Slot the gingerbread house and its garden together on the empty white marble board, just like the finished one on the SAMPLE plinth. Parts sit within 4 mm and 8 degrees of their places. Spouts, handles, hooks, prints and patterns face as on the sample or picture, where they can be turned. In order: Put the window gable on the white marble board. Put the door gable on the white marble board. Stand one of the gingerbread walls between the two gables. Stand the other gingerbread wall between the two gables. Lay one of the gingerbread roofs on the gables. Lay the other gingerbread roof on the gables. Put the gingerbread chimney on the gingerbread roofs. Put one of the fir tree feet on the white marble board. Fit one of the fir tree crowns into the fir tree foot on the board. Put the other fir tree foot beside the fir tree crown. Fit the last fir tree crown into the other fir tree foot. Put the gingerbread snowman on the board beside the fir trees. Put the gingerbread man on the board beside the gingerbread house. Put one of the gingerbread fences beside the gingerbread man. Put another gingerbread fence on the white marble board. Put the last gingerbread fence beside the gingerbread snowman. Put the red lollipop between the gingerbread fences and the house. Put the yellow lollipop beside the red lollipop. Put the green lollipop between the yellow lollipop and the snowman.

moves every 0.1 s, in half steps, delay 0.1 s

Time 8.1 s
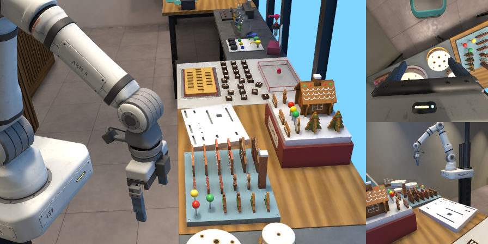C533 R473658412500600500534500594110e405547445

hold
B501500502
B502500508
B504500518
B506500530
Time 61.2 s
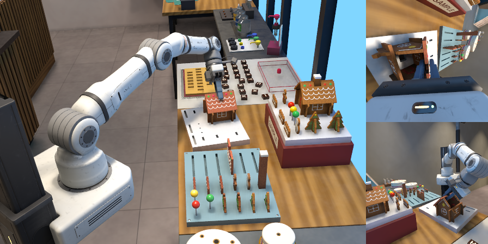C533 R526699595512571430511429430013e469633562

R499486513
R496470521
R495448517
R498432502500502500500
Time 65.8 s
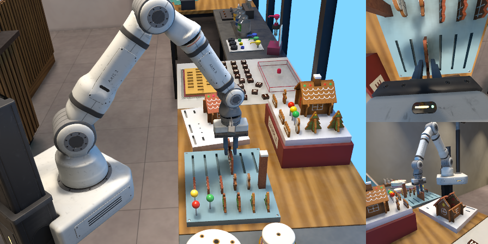C533 R529712522500600500400500498010e476580504

hold
hold
R500472500
R500448500
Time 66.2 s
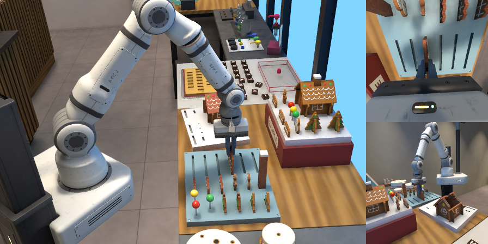C533 R529712522500600500400500498006e476580504

R498456500
R498484498
R500500500
hold
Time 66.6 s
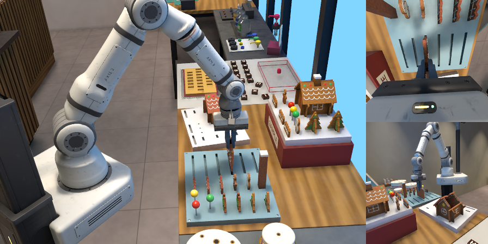C533 R529705522500600500400500498006e472576502

R500496502500502500500
R499478515501506504500
R498458529499512506500
R495450542501520512500
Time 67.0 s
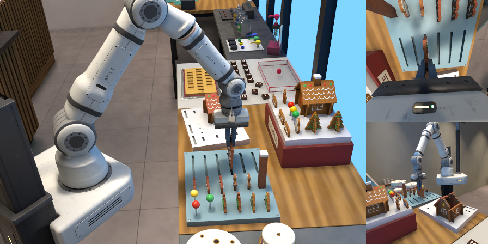C533 R529702524498600500400498501006e471575502

R493454553501528516500
R494460559502534518500
R493464563504534518500
R493464565506534519500
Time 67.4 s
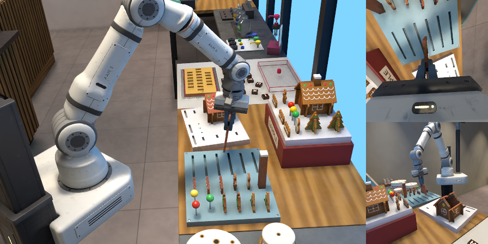C533 R527693535488599502403488522006e469575505

R493466565508532519500
R494468567508532517500
R494470567508534517500
R494472569510534516500
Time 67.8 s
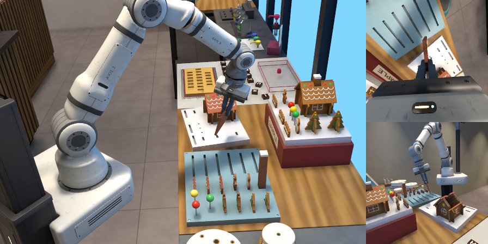C533 R526686549477597511413475543006e470577509

R496472568512534516500
R494474571511534514500
R495476573513532514500
R495478575513532514500
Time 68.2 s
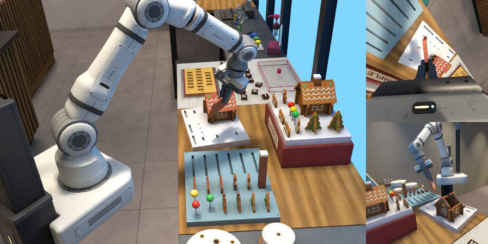C533 R524680564471593524429462560006e471579512

R499480572515534513500
R497482572515534511500
R497486574517534511500
R498490576517534511500
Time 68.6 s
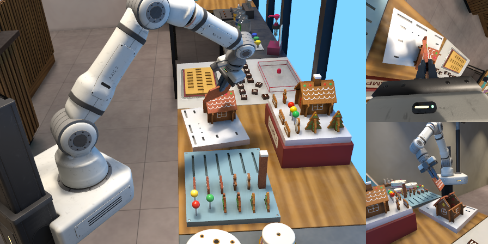C533 R524676579471587541449450570006e472580515

R500496576516534509500
R499502574516532507500
R501512571518532506500
R501526565520534506500
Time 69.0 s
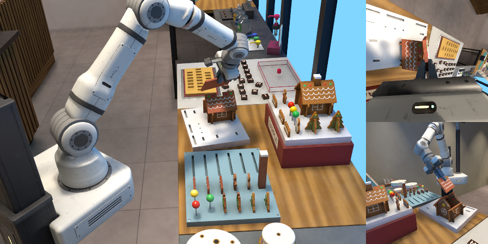C533 R524677597478578558473438573006e471582520

R502538557517532505500
R502548538513526503500
R501550522508516500500
R502540508504508499500
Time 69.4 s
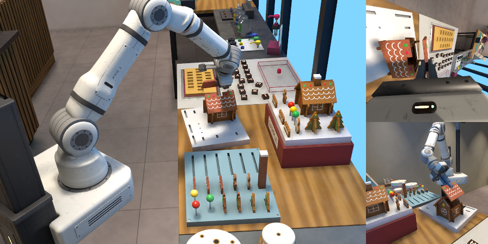C533 R524684605487572568487430571006e472585523

R500526502502502500500
R500512500
hold
hold
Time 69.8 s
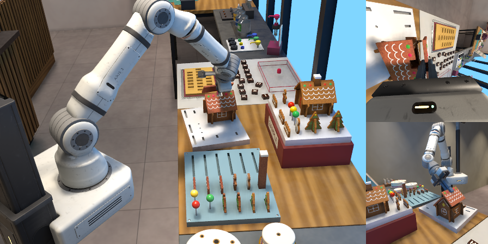C533 R524690606489571570488429570006e474587525

hold
R498500500
hold
R498502500
R498502502
R498504502
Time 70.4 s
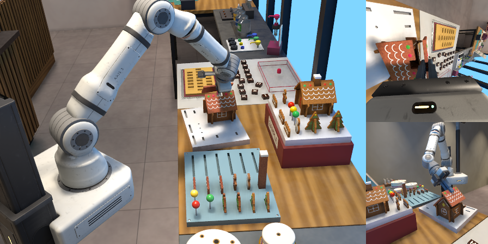C533 R524690606489571570488430570006e474588525

hold
R500508500
R500514500
R500522500
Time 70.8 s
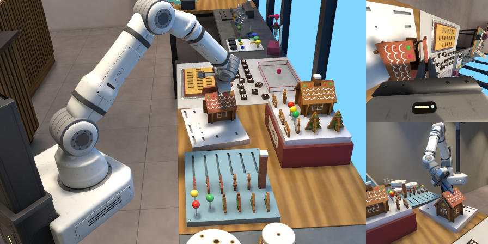C533 R524691607489571570488430570006e474588525

R500524500
R500524498
R500520500
R500512500
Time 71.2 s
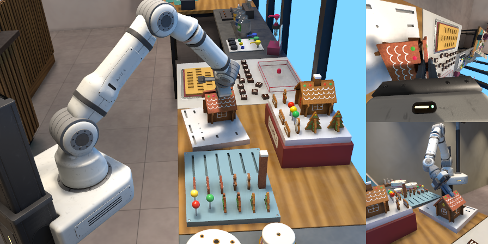C533 R524696607489571570488429570006e476591527

hold
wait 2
R500498500500500500510
R500498500500500500506
hold
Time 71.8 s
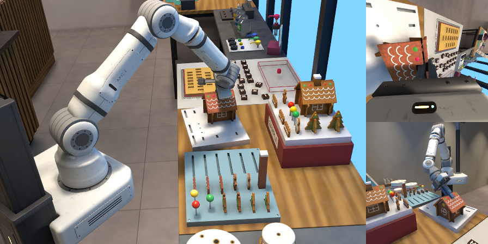C533 R524697607489571570488430570006e477592527

hold
hold
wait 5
R501486487
R503470477
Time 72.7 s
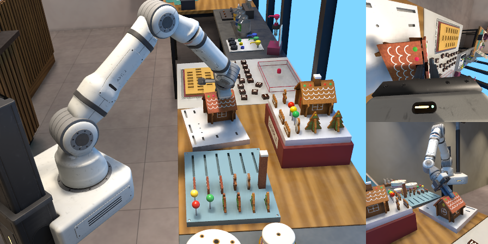C533 R524697607489571570488430570012e477592527

R503444477
R504428481500498500500
R506432462494488499500
R510446432487478497524
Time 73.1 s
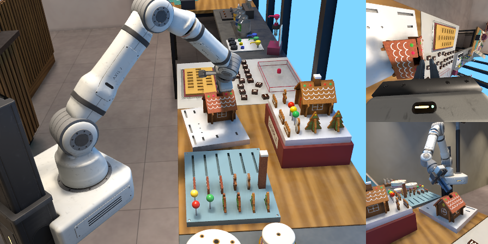C533 R525685602488571569487430570012e473585522

R517460415485470495500
R516468411483466495500
R517476406482466494500
R519478404482466494500
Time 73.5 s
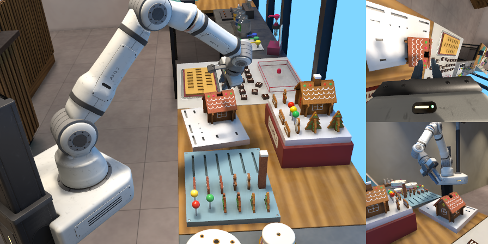C533 R528677582476580555467440573031e473581513

R519478404484466491500
R519482406484466491500
R519484406483466489500
R521486404483464489500
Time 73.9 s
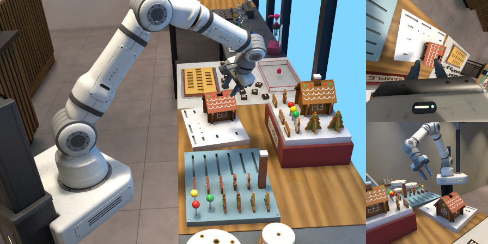C533 R532673565471586541449450570036e474579509

R521486404485464487500
R523488403487466486500
R523490403487466486500
R523494403487466486500
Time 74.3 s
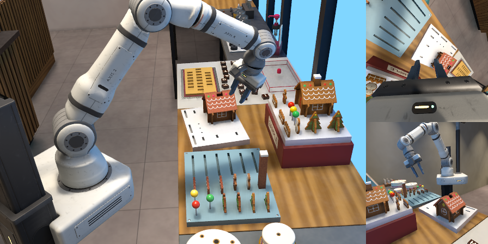C533 R536670544471592525429462559036e474578503

R523496405488466484500
R523498405490466484500
R525502403492466483500
R525506403492466483500
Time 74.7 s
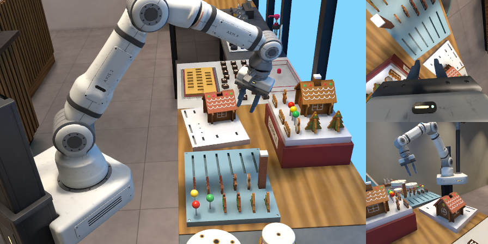C533 R541670524477597511413475542036e473576498

R525510407492466481500
R524516409494466481500
R524528411494466481500
R523538415496466482500
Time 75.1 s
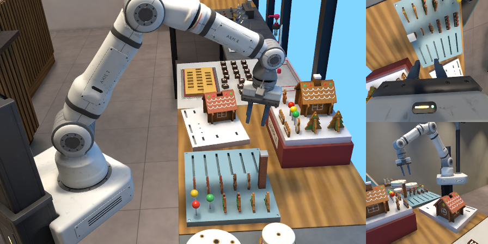C533 R546673505488599503403488519036e472574491

R520552430496470482500
R518564447499474486500
R510568469498484492500
R503562487499494496500
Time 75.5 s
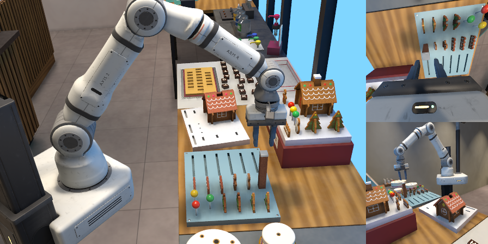C533 R550684492499600500400499499036e473574486

R500544498
R498528500
R500514500
hold
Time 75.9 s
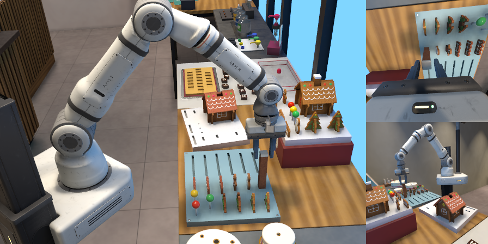C533 R551693491500600500400500498036e477578486

hold
R500498500
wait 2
R500500500500500500480
R502502502
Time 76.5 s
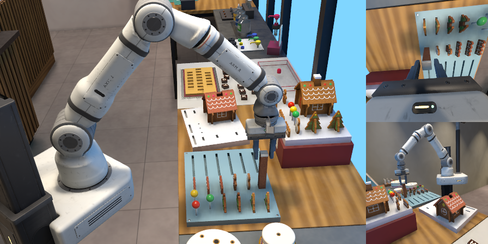C533 R551693491500600500400500498036e478578486

hold
R500502500
hold
hold
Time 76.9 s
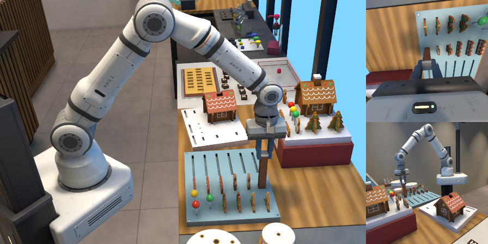C533 R551693491500600500400500498022e478578486

R500474500500500500493
R500450500500500500504
R500454500
hold
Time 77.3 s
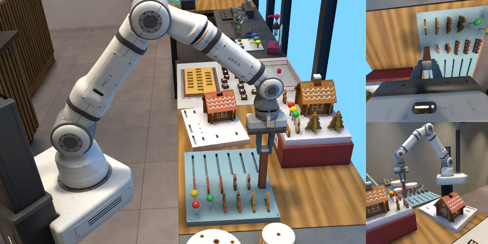C533 R551687491500600500400500498022e475576486

hold
hold
hold
hold
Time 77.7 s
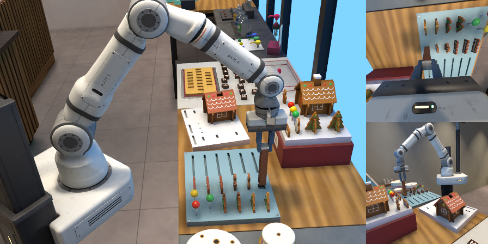C533 R551686491500600500400500498022e475575486

hold
R495480517
R490460541
R484450569500498500500
R478454590500496500500
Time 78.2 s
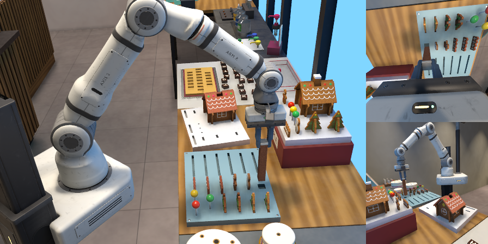C533 R550682495500600500400500498022e472574487

R476456601500496500500
R475460605500496500500
R475462605500496502500
R475466605500496502500
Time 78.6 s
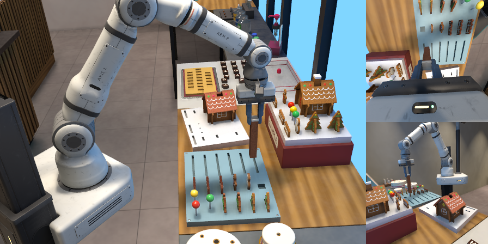C533 R545673515501600499400501495022e466570495

R476468607502496500500
R476468607502496500500
R476468607500496500500
R476472607500494500500
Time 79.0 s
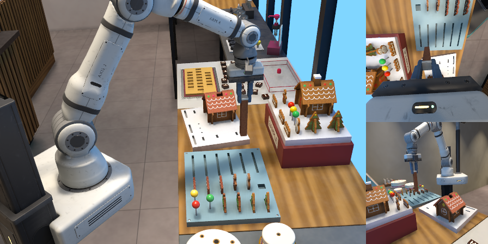C533 R540666537500600500400500492022e463570503

R474474608
R474474608502496502500
R474476610502496500500
R474478610500496500500
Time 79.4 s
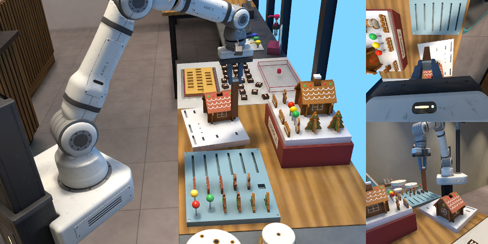C533 R535661559500600500401500489022e461572512

R474480610500496500500
R476480607502496500500
R477486603502496500500
R477490595500496500500
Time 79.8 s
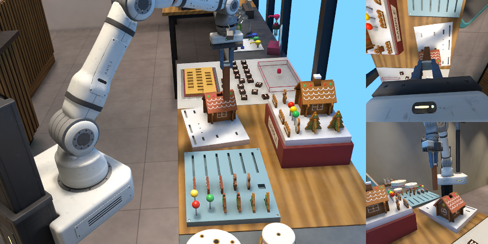C533 R530656582500600500401500486022e461577523

R480498580
R484504561
R491510537502498502500
R496514519
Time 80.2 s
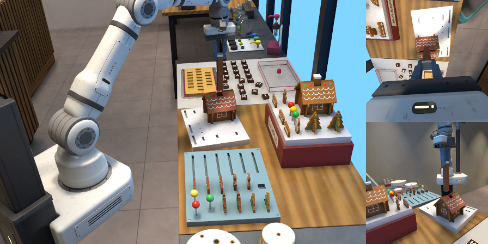C533 R525655599500600499401500484022e462584533

hold
hold
hold
hold
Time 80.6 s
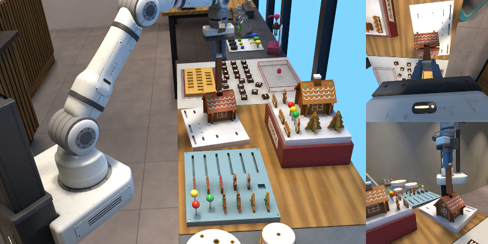C533 R525657602500600500401500484022e463585535

R502504498
R502506498
R502512498
R500516500
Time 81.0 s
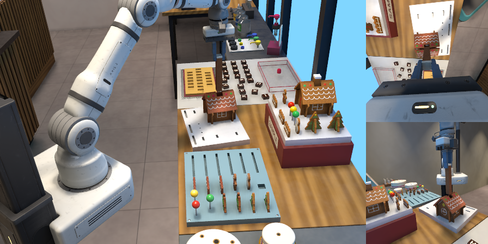C533 R525658601500600500401500484022e463585535

R498522500
R498526500
R500532500
R500538500
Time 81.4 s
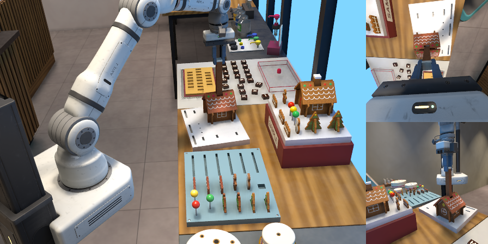C533 R525663601500600500401500484022e463586535

R500544500
R500548498
R500550498
R500552498
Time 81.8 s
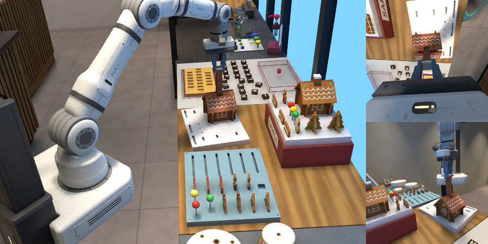C533 R525672602500600500401500484022e464588536

R500552500
R500554500
R500554500
R500550500
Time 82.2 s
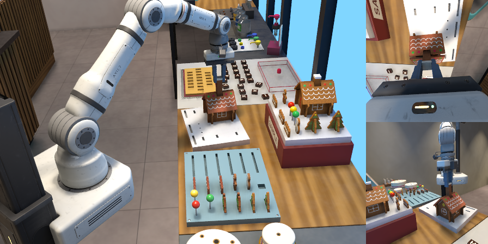C533 R525683601500600500401500484022e466591538

R498540500
R498526500
R500512500
hold
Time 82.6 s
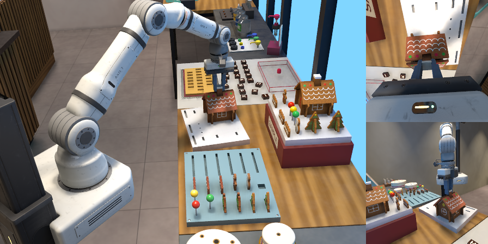C533 R525692602500600500401500484022e468594540

hold
R500500498500500498511
hold
hold
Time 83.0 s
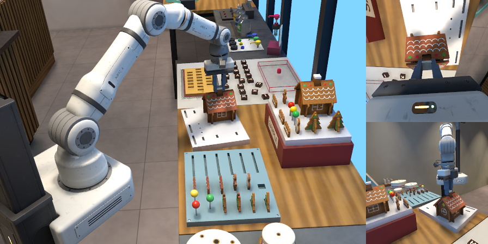C533 R525692602500600500401500484022e468594540

hold
hold
hold
hold
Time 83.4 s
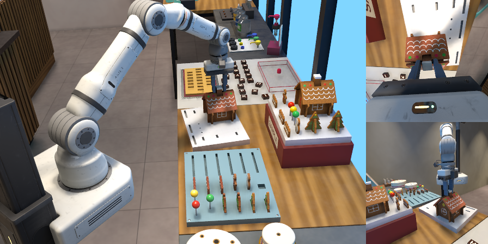C533 R525692601500600500401500484033e468594540

hold
hold
hold
R500466500
R499434496
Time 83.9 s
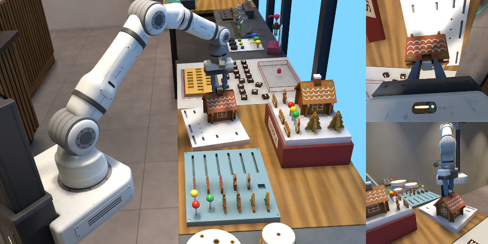C533 R525692601500600500401500484033e468594540

R498424472500502500500
R498442443500502500490
R497460417500502500500
R495474399500502500500
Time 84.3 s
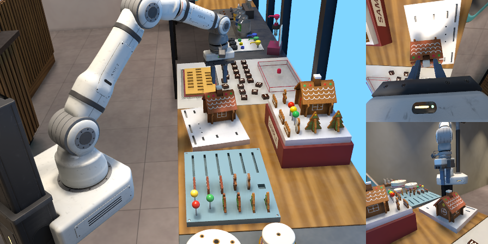C533 R525678594501600500401501485032e464586534

R493486391498504502500
R495494389
R495498391500504500500
R495500389
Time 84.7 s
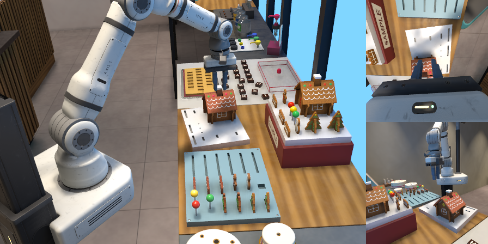C533 R523676569500600500401500487023e459573518

R495504389500504500500
R495508389498504500500
R495510389498504500500
R493510389
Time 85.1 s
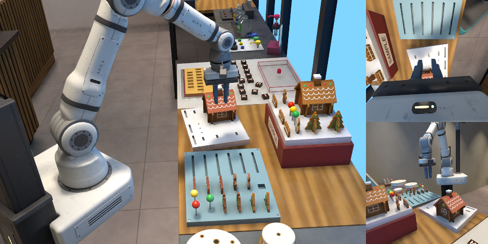C533 R522677548500600500401500490023e457568509

R493512391498504500500
R495514391
R495518391500504500500
R495520391
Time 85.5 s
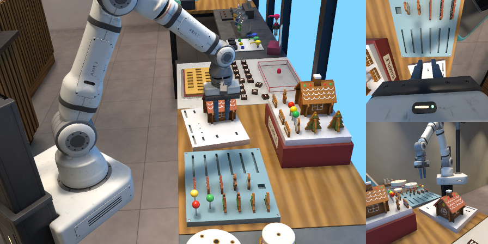C533 R521680525500600500400500492023e454565499

R495522391498504500500
R496524393
R494526393498504500500
R494530393
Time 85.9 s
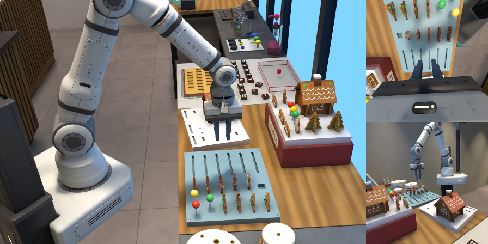C533 R520685503500600500400500494023e454563491

R494536395500504500500
R495542397
R496550403498504498500
R496558411
